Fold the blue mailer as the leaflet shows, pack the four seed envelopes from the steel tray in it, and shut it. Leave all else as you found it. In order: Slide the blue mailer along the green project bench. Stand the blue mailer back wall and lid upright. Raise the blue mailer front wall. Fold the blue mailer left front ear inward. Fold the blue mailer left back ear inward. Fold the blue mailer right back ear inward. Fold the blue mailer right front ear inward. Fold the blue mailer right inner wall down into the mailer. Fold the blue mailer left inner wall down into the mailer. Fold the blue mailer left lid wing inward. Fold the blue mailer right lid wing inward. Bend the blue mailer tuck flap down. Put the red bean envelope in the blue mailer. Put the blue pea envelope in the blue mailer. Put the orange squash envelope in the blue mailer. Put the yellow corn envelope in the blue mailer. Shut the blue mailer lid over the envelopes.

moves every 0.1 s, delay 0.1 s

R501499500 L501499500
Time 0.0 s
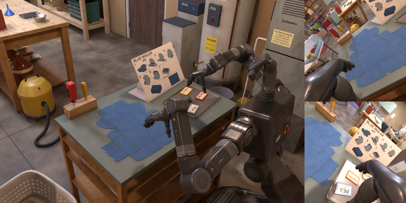C534 R566706590500600500427500568096t515488623i521606624m504606625r487607622l472604602e638668631 L511710500500600500573500431096t515512623i521394624m504394625r487393622l472396602e545716430

B499502500
B496508500
B493517499
B489526498
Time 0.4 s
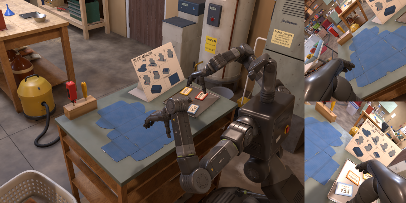C534 R565706588500600500427500569096t515488623i521606624m504606625r487607622l472604602e637668628 L510710497500600500573500431096t515512623i521394624m504394625r487393622l472396602e544716427

B485535498
B482542498
B480549497
B478554497
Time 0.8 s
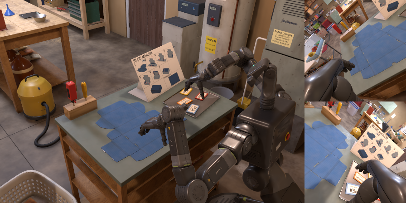C534 R559706571500600500428500569096t515488623i521606624m504606625r487607622l472604602e631668611 L503710481500600500572500431096t515512623i521394624m504394625r487393622l472396602e537716412

B475559497
L501499499 B474561497
B473564496
B473564496
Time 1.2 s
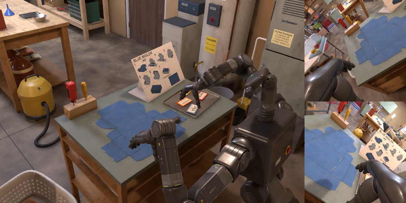C534 R550706546500600500428500570096t515488623i521606624m504606625r487607622l472604602e623668586 L493710457500600500571500430096t515512623i521394624m504394625r487393622l472396602e526716387

B473564496
B474562497
R502499501 B475558497
B477555497
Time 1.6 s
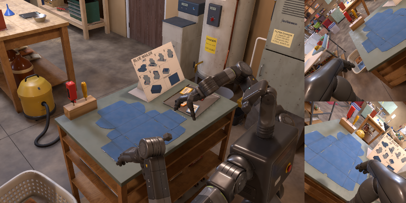C534 R541706522500600500429500570096t515488623i521606624m504606625r487607622l472604602e614668561 L483710433500600500571500429096t515512623i521394624m504394625r487393622l472396602e516716363

B479549497
B482543498
B485534498
B489526498
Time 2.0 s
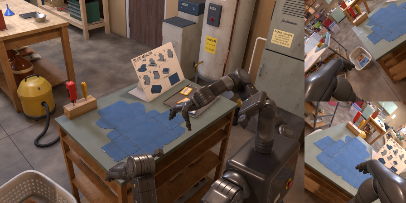C534 R534706504500600501429500571096t515488623i521606624m504606625r487607622l472604602e608669543 L476710415500600500570500429096t515512623i521394624m504394625r487393622l472396602e508716345

B493518499
B496509500
hold
hold
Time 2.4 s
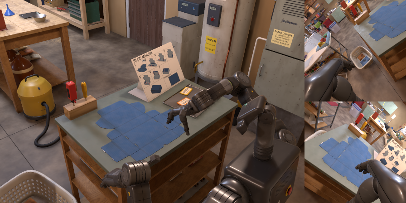C534 R532706500500600500430500571096t515488623i521606624m504606625r487607622l472604602e606669538 L474710411500600500570500429096t515512623i521394624m504394625r487393622l472396602e505716341

hold
hold
hold
hold
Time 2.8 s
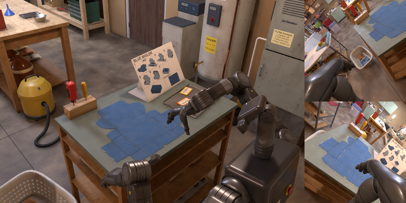C534 R532706499500600500430500571096t515488623i521606624m504606625r487607622l472604602e606668538 L474710411500600500570500429096t515512623i521394624m504394625r487393622l472396602e506716341

hold
hold
hold
L500499500
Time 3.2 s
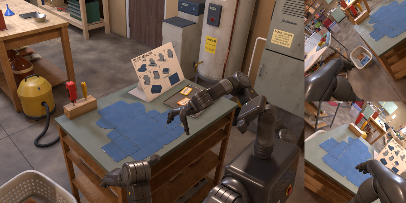C534 R532706500500600500430500571096t515488623i521606624m504606625r487607622l472604602e606668538 L474710411500600500570500429096t515512623i521394624m504394625r487393622l472396602e506716341

L498499500501499500500
L496499501503499500500
L493498502504499499500e499507502
L491498503505498499500e498508504
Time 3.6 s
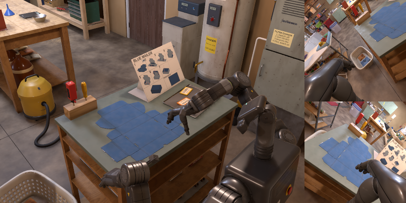C534 R532706500500600500430500571096t515488623i521606624m504606625r487607622l472604602e606668538 L471710412501600504571502430096t515512623i521394624m504394625r487393622l472396602e506717341

R501499500 L488498504505498499500e497508505
L485499506506497500500e497509506
L482499507508497500500e496511508
L480499508509497499500e496513508
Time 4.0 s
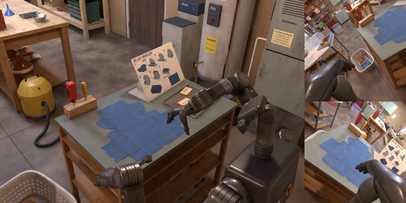C534 R532706500500600500430500571096t515488623i521606624m504606625r487607622l472604602e606668538 L466710414501599511573506432096t515512623i521394624m504394625r487393622l472396602e504720343

L478499510509497499500e494513511
L476499512509497499500e492512514
L475499516509497500500e491512516
L474499518510497500500e490512519
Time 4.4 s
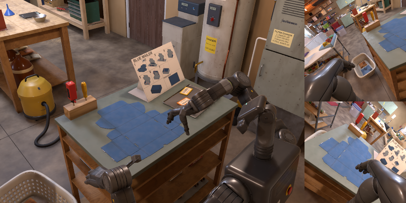C534 R532706500500600500430500571096t515488623i521606624m504606625r487607622l472604602e606669538 L457710419502597523576513436096t515512623i521394624m504394625r487393622l472396602e501724348

L473498521509498500500e489511521
L473497524509499501500e487509524
L472495527508499502500e486506526
L472493531507499504500e486504527
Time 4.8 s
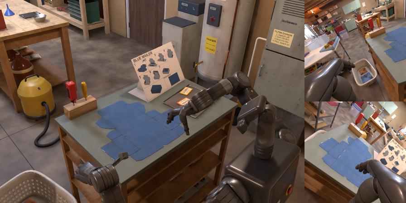C534 R532706500500600500430500571096t515488623i521606624m504606625r487607622l472604602e606669538 L445709428501594534577521440096t515512623i521394624m504394625r487393622l472396602e496727356

L472492535507500504500e485501530
L472495544507501504500e485501534
L472501556507501503500e484500540
L475509570506501502500e485500545
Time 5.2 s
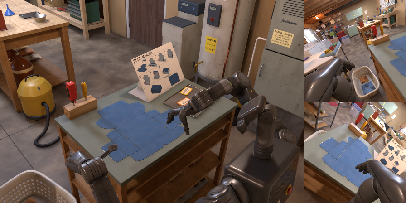C534 R532706500500600500430500571096t515488623i521606624m504606625r487607622l472604602e606668538 L433708444498591542575529441096t515512623i521394624m504394625r487393622l472396602e490727370

L481516579506501501500e488500547
L488520585505501500500e491499547
L495521586504502501500e493497548
L501519584502502503500e494493549
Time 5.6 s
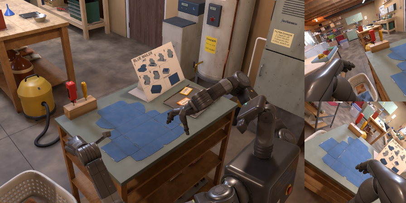C534 R532706500500600500430500571096t515488623i521606624m504606625r487607622l472604602e606668538 L427715475499588547574532441096t515512623i521394624m504394625r487393622l472396602e485725388

L506515581501502506500e497491547
L510510577501502508500e499488545
L512507571501503510500e501487543
L513503565500503511500e503484541
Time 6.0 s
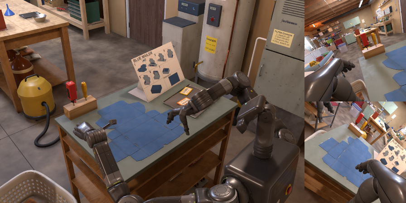C534 R532706500500600500430500571096t515488623i521606624m504606625r487607622l472604602e606668538 L428720505493588547569538438096t515512623i521394624m504394625r487393622l472396602e484721406

L514499558500502511500e504483538
L515496552500502512500e505483534
L514494545500503512500e506484531
L513492539499503512500e507484528
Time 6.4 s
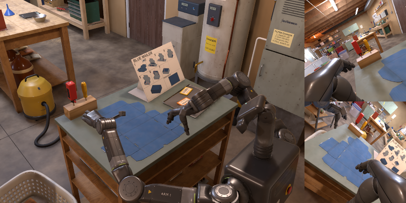C534 R532706500500600500430500571096t515488623i521606624m504606625r487607622l472604602e605668538 L432719526481587546560547435096t515512623i521394624m504394625r487393622l472396602e486714419

L511491532499502511500e507484524
L510491526500502510500e506487521
L508491521500502509500e506489516
L507492516500502507500e505491513
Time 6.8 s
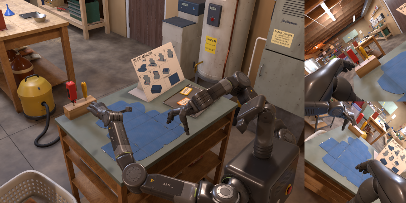C534 R532706500500600500430500571096t515488623i521606624m504606625r487607622l472604602e605668538 L435716537471584546551554433096t515512623i521394624m504394625r487393622l472396602e488708427

L506493512500501505500e504493510
L504495507500500503500e503496507
L503497503500500502500
hold
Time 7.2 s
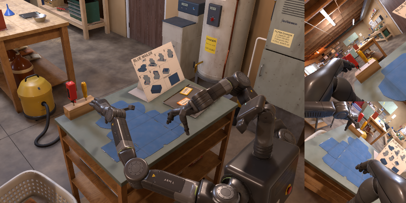C534 R532706500500600500430500571096t515488623i521606624m504606625r487607622l472604602e605668538 L436715540468583546548556432096t515512623i521394624m504394625r487393622l472396602e489706429

hold
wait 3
L503498499
L503497499
hold
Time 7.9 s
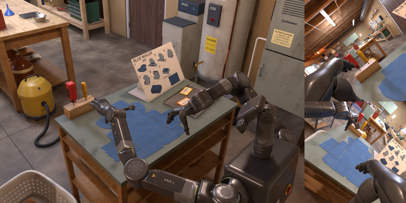C534 R532706500500600500430500571096t515488623i521606624m504606625r487607622l472604602e605668538 L436715540467583546547556432096t515512623i521394624m504394625r487393622l472396602e489706429

hold
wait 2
R502500499499500500500
R502501498497501500500
R502503495493501499500
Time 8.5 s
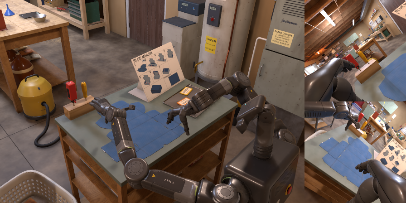C534 R532706499500600499430501571096t515488623i521606624m504606625r487607622l472604602e605669538 L436714540467583546547556432096t515512623i521394624m504394625r487393622l472396602e489706429

R502505492489502499500e501506504
R503508489484503499500e502509506
R504509486480505498500e502511507
R504508482475506497500e503514509
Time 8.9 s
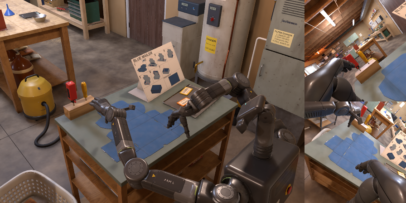C534 R533709495502598480433517572096t515488623i521606624m504606625r487607622l472604602e606672540 L436714540467583546547556432096t515512623i521394624m504394625r487393622l472396602e489706429

R504506479471508496500e504516510
R505504476467510495500e505521512
R505500474463512494500e504524512
R504493474459514492500e506527513
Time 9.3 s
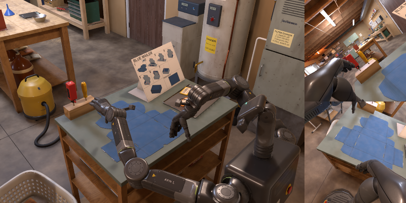C534 R534711484504581442444550566096t515488623i521606624m504606625r487607622l472604602e607679544 L436714540467583546547556432096t515512623i521394624m504394625r487393622l472396602e489706429

R503486475455515490500e509526513
R502478478452517488500e510529513
R500471484450519486500e511532513
R497463493448520483500e512533512
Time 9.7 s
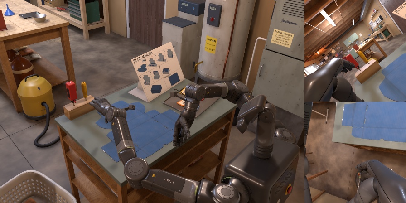C534 R535702474496533406467589533096t515488623i521606624m504606625r487607622l472604602e611689549 L436715540467583546547556432096t515512623i521394624m504394625r487393622l472396602e489706429

R493455504445521479500e514533511
R489451517443521477500e513534509
R485449532441521474500e515535508
R480450549439521472500e516533507
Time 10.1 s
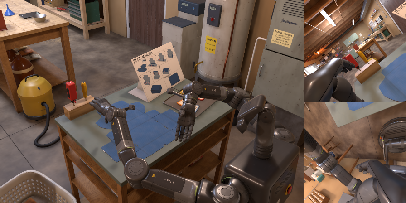C534 R529682479468468411497594467096t515488623i521606624m504606625r487607622l472604602e616701552 L436714540467583546547556432096t515512623i521394624m504394625r487393622l472396602e489706429

R474453566436522470500e516531505
R467459584434523469500e515528504
R461470601432523468500e512522502
R458484613431523468500e507516501
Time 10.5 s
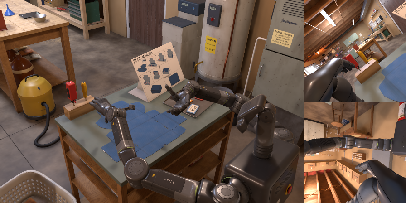C534 R515665511427438471508535407096t515488623i521606624m504606625r487607622l472604602e622711554 L436714540467583546547556432096t515512623i521394624m504394625r487393622l472396602e489706429

R460499615434523470500e503510500
R465512609439523473500e499505499
R473522600443522476500e496501499
R480529591447522479500
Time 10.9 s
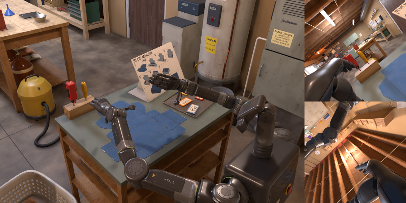C534 R499669556410476535478457412096t515488623i521606624m504606625r487607622l472604602e622712554 L436714541467583546547556432096t515512623i521394624m504394625r487393622l472396602e489706429

R488534581450521481500
R494538573453520483500
R501539563456519486500
R506540553459519488500
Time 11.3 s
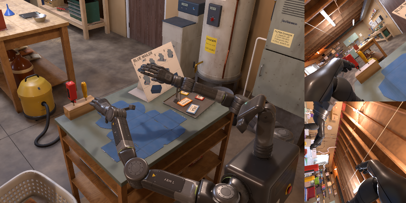C534 R496686586422527556446425461096t515488623i521606624m504606625r487607622l472604602e621710554 L436714540467583546547556432096t515512623i521394624m504394625r487393622l472396602e489706429

R510538544462519489500
R513536536465517491500e493494498
R514533528468516492500e495492498
R515529522472515493500e495493498
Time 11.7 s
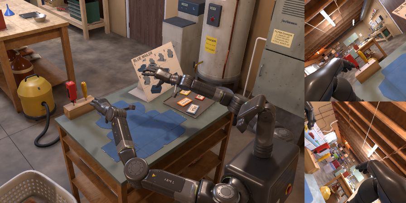C534 R500702601441563550433427512096t515488623i521606624m504606625r487607622l472604602e619708553 L436714540467583546547556432096t515512623i521394624m504394625r487393622l472396602e489706429

R514526516476513494500e494496498
R513521512480511495500e495497498
R512517508483509496500e495497499
R509512505487507497500e496497498
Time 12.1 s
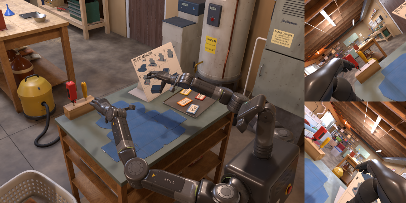C534 R505712606453580537432440542096t515488623i521606624m504606625r487607622l472604602e617707553 L436714541467583546547556432096t515512623i521394624m504394625r487393622l472396602e489706429

R507508503492505498500
R504504501496503499500
hold
hold
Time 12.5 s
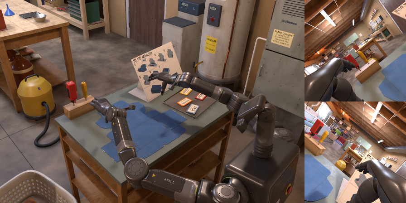C534 R507715607456584533433445550096t515488623i521606624m504606625r487607622l472604602e617707553 L436714540467583546547556432096t515512623i521394624m504394625r487393622l472396602e489706429

R501498499500500500500
hold
hold
R501509498 L501509499
R501525498 L501525499
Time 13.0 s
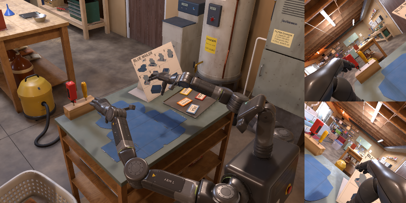C534 R507715607456584533433445550096t515488623i521606624m504606625r487607622l472604602e617707553 L436715541467582546547557432096t515512623i521394624m504394625r487393622l472396602e489706429

R502540498 L501540499
R501544498 L501545499
R502542498 L501543499
R501540498e501518498 L501541499
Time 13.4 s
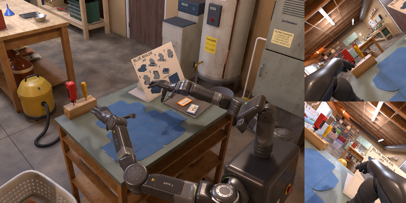C534 R507732607456584533433445550096t515488623i521606624m504606625r487607622l472604602e619716553 L436731541467583546547556432096t515512623i521394624m504394625r487393622l472396602e489715427

R502530499 L501530499
R501515499 L502515499
hold
L501499498
